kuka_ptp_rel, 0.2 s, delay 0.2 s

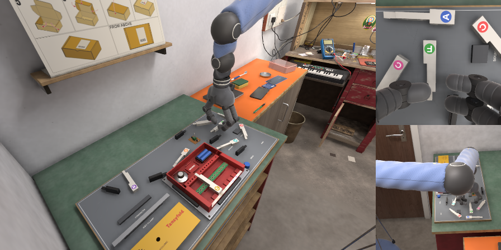R joints 105 48 -124 109 -65 2 -1, 705 -331 50, 0 1 -100, -87 50 1, 17, tips 0 -21 159, 15 19 160, -15 19 161. Torso joints 704. Camera 629 292 524, 25 -75 -60, -96 -29 -4

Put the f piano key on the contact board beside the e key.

PTP_REL {A1 0.17, A2 -0.03, A3 -0.30, A4 -0.09, A5 0.21, A6 0.11, A7 -0.10}
